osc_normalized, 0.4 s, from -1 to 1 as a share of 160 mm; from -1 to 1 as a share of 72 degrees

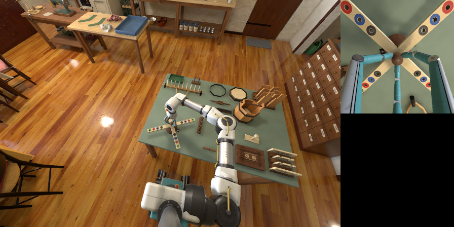R 546 99 916, 0 1 -100, 75 66 1, 24, tips 0 -18 198, 16 9 198, -16 9 198. Base. Camera 59 10 1908, 50 11 -86, 20 -98 0

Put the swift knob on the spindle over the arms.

[-0.002, -0.002, -0.037, 0.000, 0.000, 0.000, 0.89, 0.000, 0.000, 0.000, 0.000, 0.000, 0.000, 0.000, 0.000, 0.000, 0.000, 0.000, 0.000]
